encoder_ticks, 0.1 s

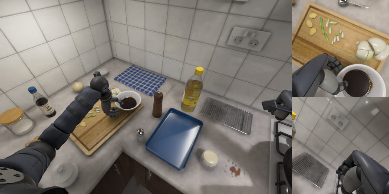R joints 88 70 -92 126 30 -69 79, 559 -297 262, 37 -6 -93, 91 -16 38, 0, tips 21 44 80, 18 47 124, 6 44 74, -10 40 66, -22 39 60. L joints 22 37 -14 99 39 -100 149, 552 325 66, 55 -45 -70, 41 -59 70, 36, tips 15 -21 124, 22 -73 125, 4 -72 125, -13 -72 122, -27 -75 109. Torso joints 831. Base. Head 18 45. Camera 127 26 635, 67 22 -71, 32 -95 0
3051,2847,1006,3487,2389,1268,2951,0,21,44,80,18,47,124,6,44,74,-10,40,66,-22,39,60,2304,2464,1886,3172,2489,916,3748,36,15,-21,124,22,-73,125,4,-72,125,-13,-72,122,-27,-75,109,831,0,0,2048,2257,2560

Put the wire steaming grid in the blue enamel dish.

3050,2848,1005,3488,2386,1269,2953,0,21,44,80,17,48,125,6,44,75,-9,40,66,-22,39,60,2301,2477,1898,3196,2503,896,3754,36,16,-21,124,21,-72,126,4,-72,125,-13,-72,122,-27,-74,109,832,0,0,2048,2257,2559
